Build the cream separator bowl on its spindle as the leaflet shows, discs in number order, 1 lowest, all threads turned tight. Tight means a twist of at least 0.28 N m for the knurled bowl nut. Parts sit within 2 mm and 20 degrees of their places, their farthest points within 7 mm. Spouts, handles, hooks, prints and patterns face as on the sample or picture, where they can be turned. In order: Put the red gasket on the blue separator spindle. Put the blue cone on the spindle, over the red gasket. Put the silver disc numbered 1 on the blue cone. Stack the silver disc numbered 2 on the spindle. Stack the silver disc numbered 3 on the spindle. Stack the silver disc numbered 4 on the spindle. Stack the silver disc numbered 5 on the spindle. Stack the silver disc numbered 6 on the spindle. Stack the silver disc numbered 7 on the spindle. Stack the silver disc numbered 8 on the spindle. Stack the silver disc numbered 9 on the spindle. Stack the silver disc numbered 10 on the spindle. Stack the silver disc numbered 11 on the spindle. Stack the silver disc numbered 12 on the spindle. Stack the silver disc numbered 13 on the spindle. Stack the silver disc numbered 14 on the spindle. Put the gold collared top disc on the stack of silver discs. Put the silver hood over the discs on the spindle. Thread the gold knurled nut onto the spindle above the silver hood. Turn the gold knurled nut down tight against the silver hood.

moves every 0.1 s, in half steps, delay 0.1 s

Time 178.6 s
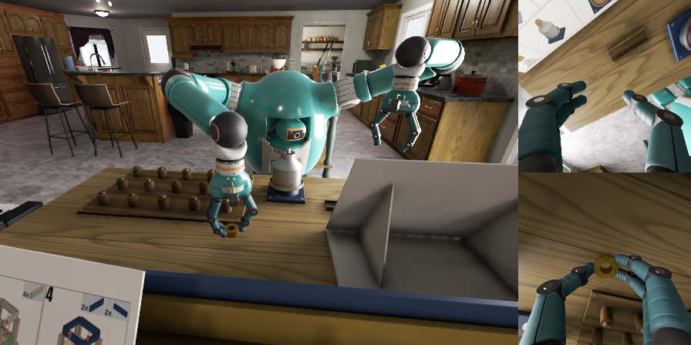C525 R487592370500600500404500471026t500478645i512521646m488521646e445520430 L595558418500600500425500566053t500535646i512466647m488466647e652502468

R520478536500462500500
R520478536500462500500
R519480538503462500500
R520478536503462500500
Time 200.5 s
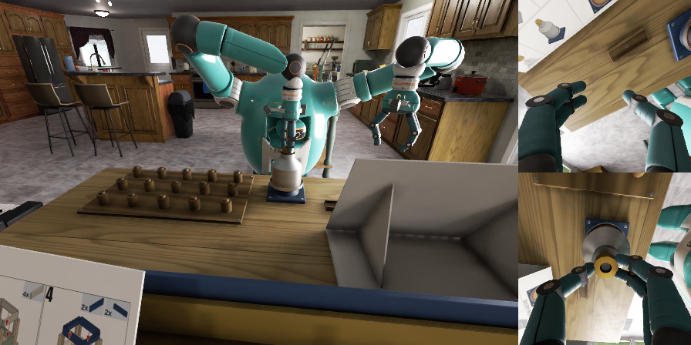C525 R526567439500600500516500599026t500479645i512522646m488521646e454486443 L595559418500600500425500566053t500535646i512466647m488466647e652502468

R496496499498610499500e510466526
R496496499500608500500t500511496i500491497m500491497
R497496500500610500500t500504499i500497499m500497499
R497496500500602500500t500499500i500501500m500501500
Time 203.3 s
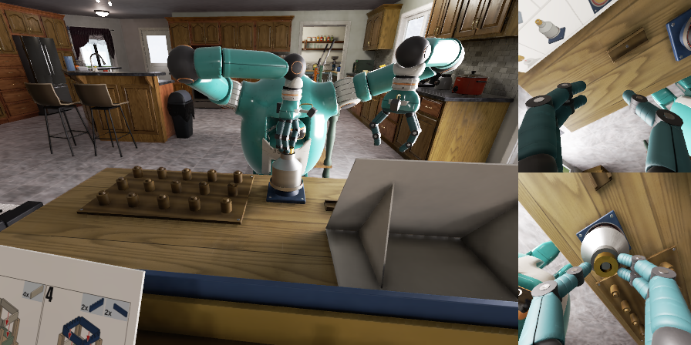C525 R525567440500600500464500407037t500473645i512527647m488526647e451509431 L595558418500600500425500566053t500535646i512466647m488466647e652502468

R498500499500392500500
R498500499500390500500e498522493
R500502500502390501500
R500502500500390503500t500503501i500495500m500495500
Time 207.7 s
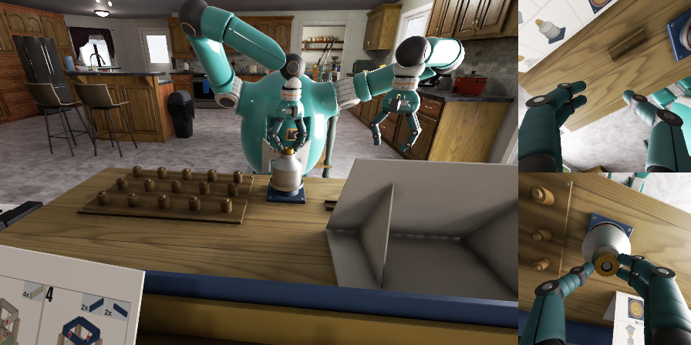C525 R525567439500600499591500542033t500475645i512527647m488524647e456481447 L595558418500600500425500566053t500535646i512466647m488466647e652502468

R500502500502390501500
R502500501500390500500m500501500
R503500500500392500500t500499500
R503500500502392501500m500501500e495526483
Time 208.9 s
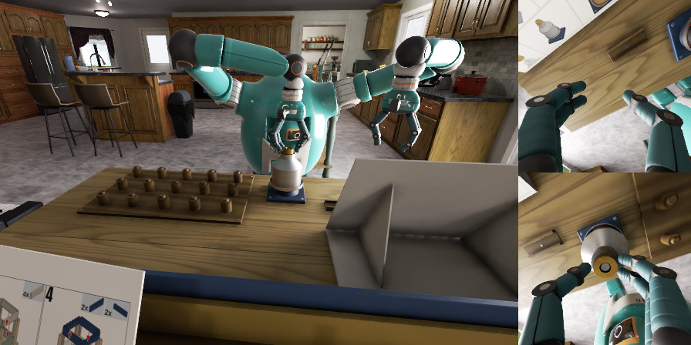C525 R526567439500600500403500524038t500472645i512527647m488526647e452500435 L595559418500600500425500566053t500535646i512466647m488466647e652502468

R500500503500390500500
R499502502502390501500e497528488
R499502502502392501500
R499500502502390501500e502522491
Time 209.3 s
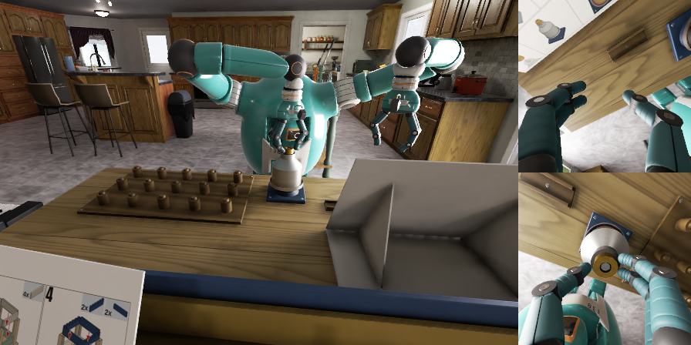C525 R526567440500600500416500445038t500472645i512527647m488526647e451506432 L595558418500600500425500566053t500535646i512466647m488466647e652502468

R499500502502392501500
R500500500500392500500
R498500499500390500500e501522493
R497500500502390501500
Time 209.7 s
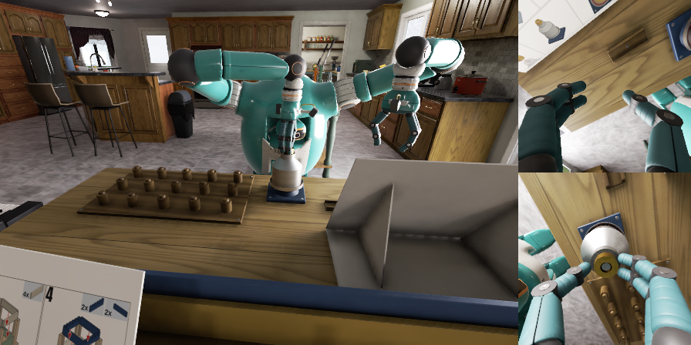C525 R525567440500600500483500401038t500472645i512527647m488526647e451511430 L595558418500600500425500566053t500535646i512466647m488466647e652502468

R499500502502390501500
R500500500502392501500e501522493
R500500497502392501500t500504500i500495500m500495500
R500500497500392500500i500494500
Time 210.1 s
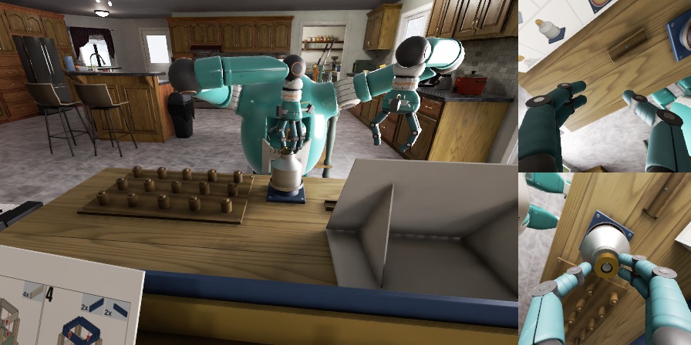C525 R525567440500600500561500421038t500472645i512527647m488526647e451516429 L595558418500600500425500566053t500535646i512466647m488466647e652502468

R498502499500398500500t500505500i500494500m500495500
R500500500500436500500t500504500i500494500m500495500e501506498
R500500503502478501500t500504500i500498499m500500499
Rt500505499i500494498m500496499
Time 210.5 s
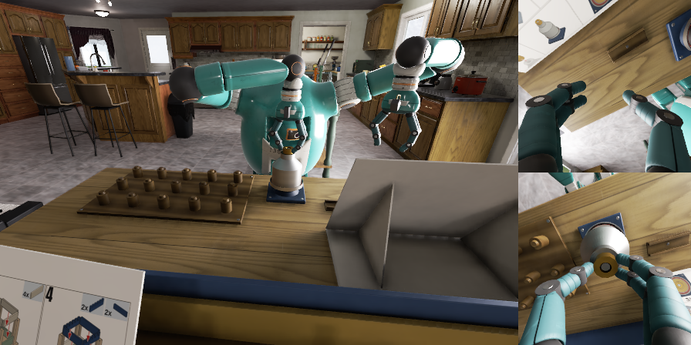C525 R525567439501600500595499468028t500477645i512523648m488521647e452519428 L595559418500600500425500566053t500535646i512466647m488466647e652502468

Rt500516494i500485495m500486496
R500500503500506500500t500526487i500476490m500477491
R500500503500540500500t500529485i500473489m500475489
R500500503498576499500t500529485m500475489
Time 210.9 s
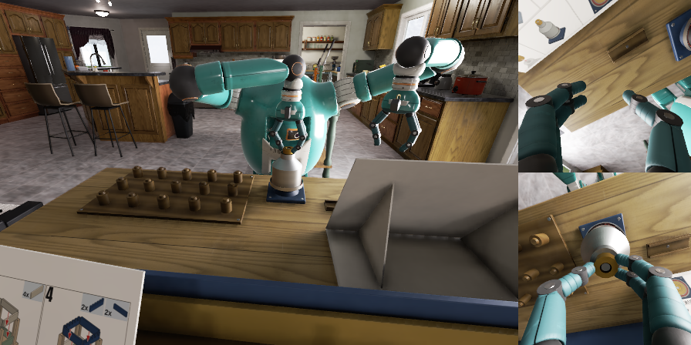C525 R525568439500600500593500463024t500479645i512522646m488520646e452518428 L595559418500600500425500566053t500535646i512466647m488466647e652502468

R500498503498592499500m500475490
R500498503500596500500
R502498501500596500500e499474507
R502498501498596499500
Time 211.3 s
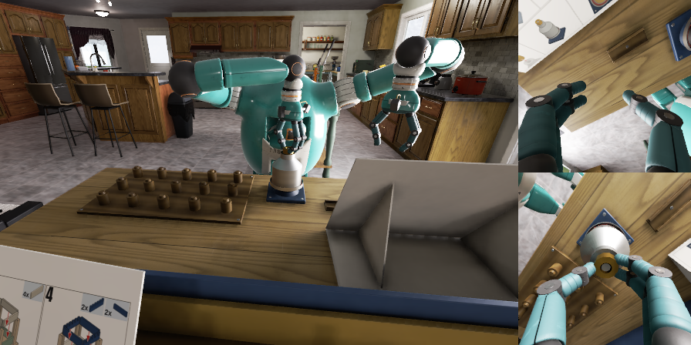C525 R525568440500600500549500413024t500480644i512521646m488520646e451514429 L595558418500600500425500566053t500535646i512466647m488466647e652502468

R502498501498596499500t500526488i500476491m500477491
R502498501500594500500t500521491i500481493m500482493e499476507
R502498501500582500500t500520492
R500498500498570499500
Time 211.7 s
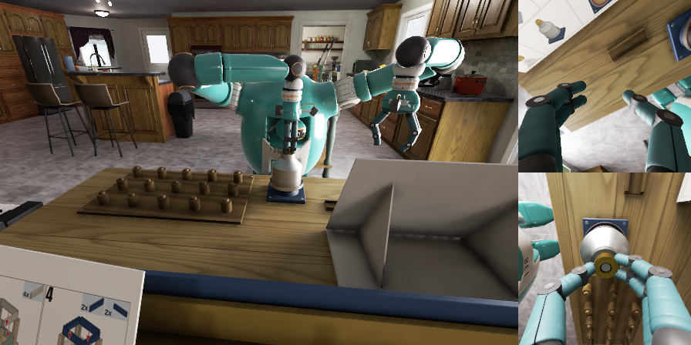C525 R525568440500600500481500402024t500479645i512522647m488520646e451510431 L595558418500600500425500566053t500535646i512466647m488466647e652501468

R500498500498564499500i500481494
R500498500500562500500
R500498500500562500500t500524489i500478492m500480492e497480508
R500498500498562499500t500526487i500476491m500478491
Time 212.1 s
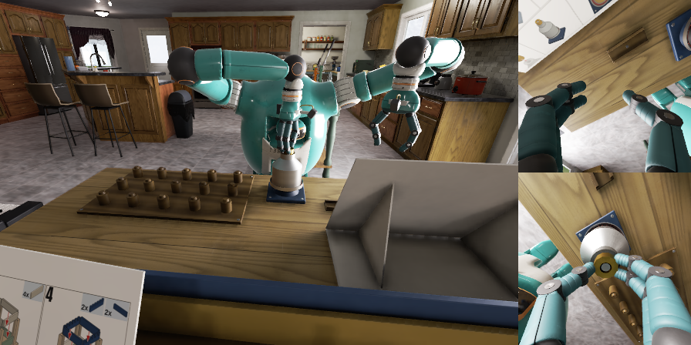C525 R526568440500600500438500422025t500479645i512522647m488520646e451507432 L595559418500600500425500566053t500535646i512466647m488466647e652501468

R500498500498564499500t500529485i500474489m500475489
R500498500500562500500
R500500500500486500500m500476490
hold
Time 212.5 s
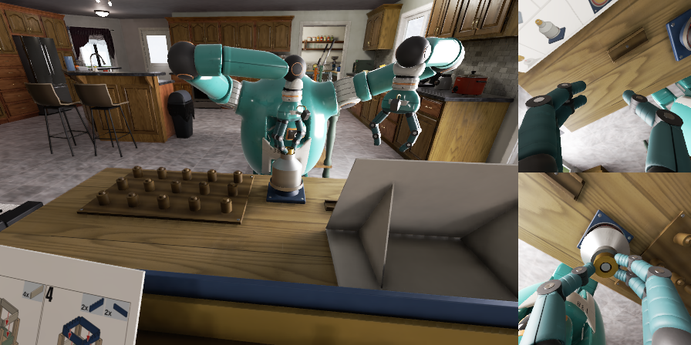C525 R526568440500600500413500451024t500479645i512522647m488519646e451506432 L595558418500600500425500566053t500535646i512466647m488466647e652501468

hold
hold
hold
R501500498500518500500
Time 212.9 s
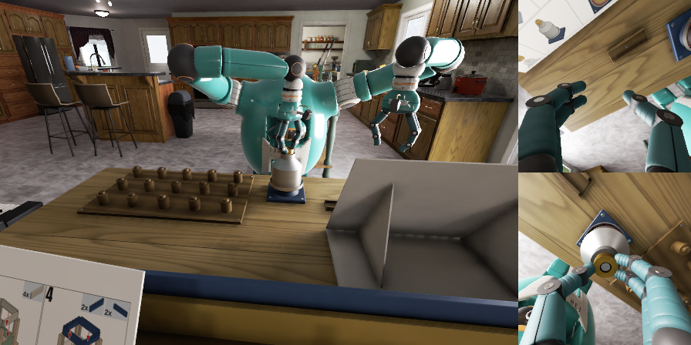C525 R526568440500600500421500439024t500480645i512522647m488519646e451506432 L595558418500600500425500566053t500535646i512466647m488466647e652501468

R501500498500532500500e499488504
R500500500500522500500
R500500500500508500500
hold
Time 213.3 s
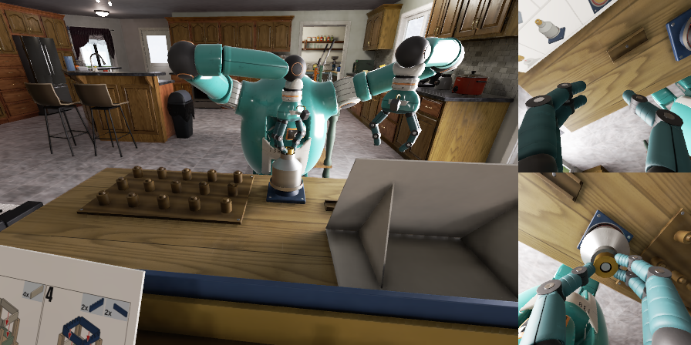C525 R526568440500600500413500451024t500480645i512522647m488519646e451505433 L595558418500600500425500566053t500535646i512466647m488466647e652501468

hold
R501498498t500515494i500486496m500488496
Rt500500499i500499500m500499500
R501496498t500499500i500501500m500501500
R500490500t500498500i500503500m500502500
R500474500t500497500i500504500m500503500
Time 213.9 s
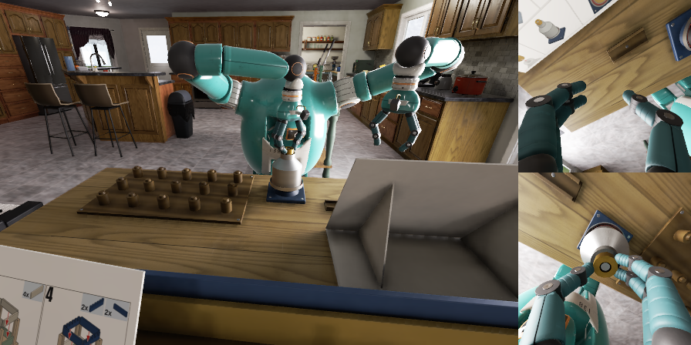C525 R526567440500600500413500451028t500477645i512523647m488521647e451504433 L595558418500600500425500566053t500535646i512466647m488466647e652502468

R497454500t500493500i500508500m500509500
R484438500t500485501i500514500m500516500
R466430501
R443442501i500507499e443474534
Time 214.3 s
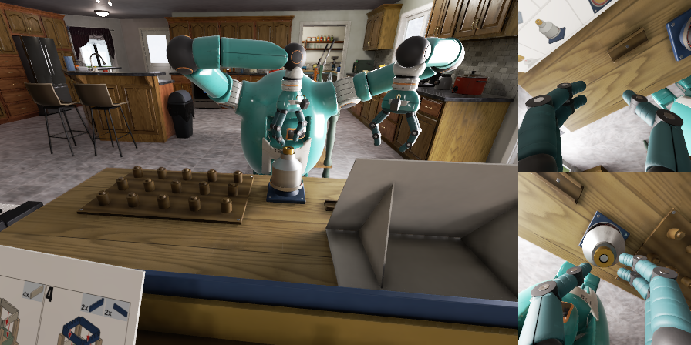C525 R523556440500600500412500452049t500466645i512533647m488532647e447499437 L595558418500600500425500566053t500535646i512466647m488466647e652501468

R423458501
R416470500
R418478501
R435484502
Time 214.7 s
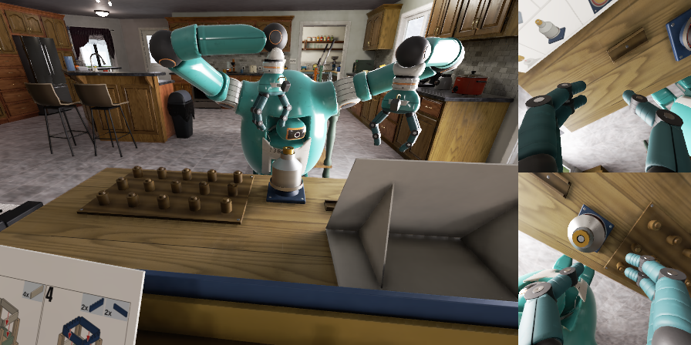C525 R507547440501600499412500452059t500461646i512538646m488537647e430498446 L595558418500600500425500566053t500535646i512466647m488466647e652501468

R453488501
R474492500
hold
hold
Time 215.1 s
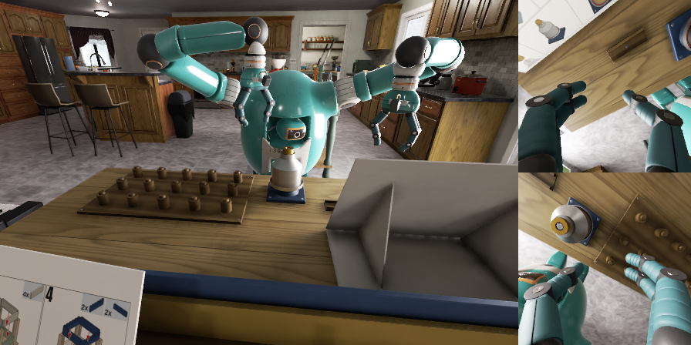C525 R498545440500600499413500452059t500461646i512538646m488538646e425499449 L595558418500600500425500566053t500535646i512466647m488466647e652501468

hold
R500500500501502498500
R500500500
R500500500500500500500
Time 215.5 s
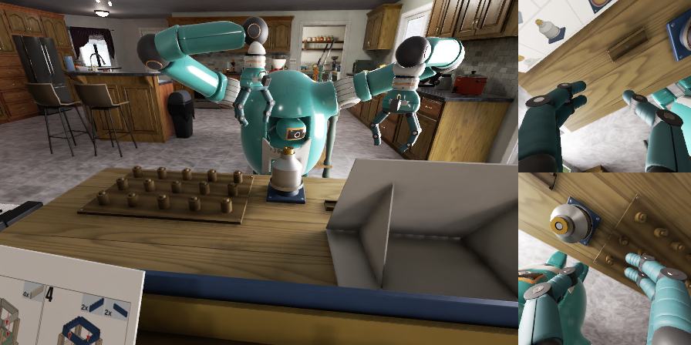C525 R498545440501600500412500452059t500461646i512538646m488538646e424499449 L595558418500600500425500566053t500535646i512466647m488466647e652501468

hold
hold
hold
hold
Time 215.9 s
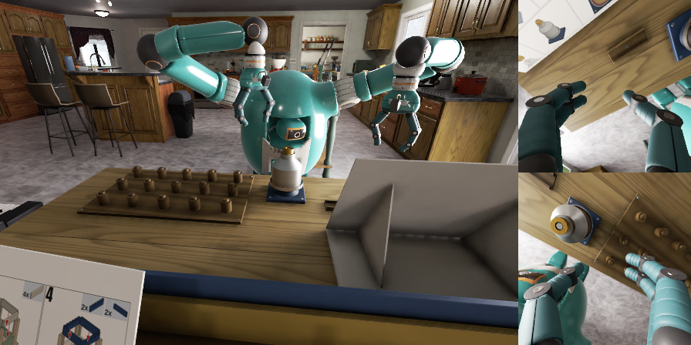C525 R498545440500600500412500452059t500461646i512538646m488538646e425499449 L595558418500600500425500566053t500535646i512466647m488466647e652501468

hold
hold
hold
hold
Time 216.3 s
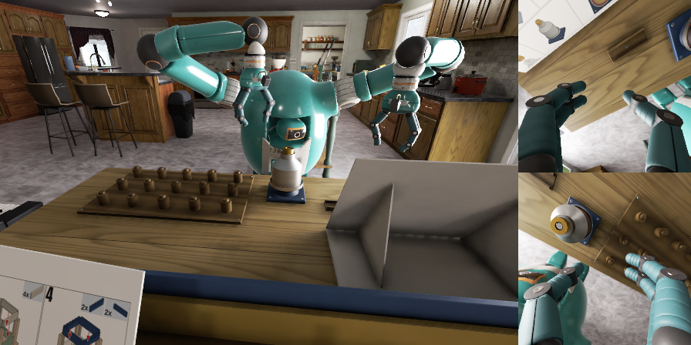C525 R498545440500600500412500452059t500461646i512538646m488538646e425499449 L595558418500600500425500566053t500535646i512466647m488466647e652501468

hold
hold
hold
hold
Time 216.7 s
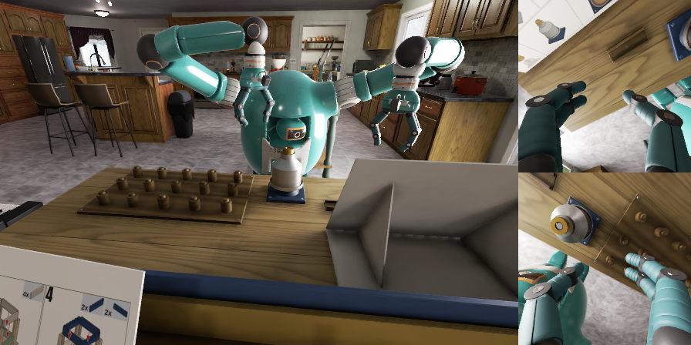C525 R498545440500600500412500452059t500461646i512538646m488538646e425499449 L595558418500600500425500566053t500535646i512466647m488466647e652501468

done
